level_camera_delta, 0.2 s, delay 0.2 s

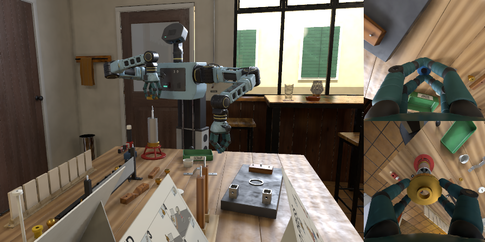R -170 153 1626, 1 100 0, 63 0 -78, 52, tips 19 -34 130, 19 35 131, -19 35 131, -19 -35 131. L 173 371 1279, 0 100 0, -95 0 -32, 0, tips 19 1 130, 19 -5 130, -19 -3 129, -19 4 129. Base. Camera 514, 0 18 98, 100 1 0

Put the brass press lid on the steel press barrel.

R502500498500500501485t499526492i502459485m502459484r502539487 L502501498500500500501t499496498i500507497m500506497r500493497 B501500491
